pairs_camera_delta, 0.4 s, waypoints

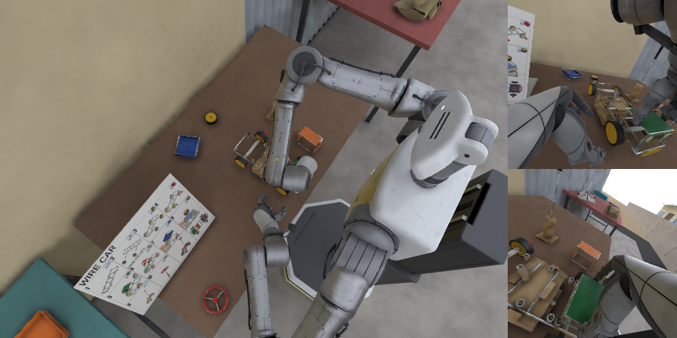R 166 13 1172, -11 33 94, 63 -71 32, 59, tips 10 0 134, 16 101 136, 7 48 67, -11 46 60. L 79 126 1150, 44 -33 83, 81 54 -21, 39, tips 12 -13 134, 16 -89 135, 7 -47 80, -11 -43 72. Base. Camera 1204, 1 -38 -93

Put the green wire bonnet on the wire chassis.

R: position x=+0 y=+2 z=+4 grip=-15 thumb thumb_x=-1 thumb_y=+9 thumb_z=+1 index index_x=+1 index_y=-8 index_z=+1 middle middle_x=+0 middle_y=+0 middle_z=+0 ring ring_x=+0 ring_y=+0 ring_z=+0 | L: position x=+0 y=+0 z=+0 grip=+1 thumb thumb_x=+0 thumb_y=+0 thumb_z=+0 index index_x=+0 index_y=+0 index_z=+0 middle middle_x=+0 middle_y=+0 middle_z=+0 ring ring_x=+0 ring_y=-1 ring_z=+0 | base forward=+0 left=+0 turn_left=+0.0
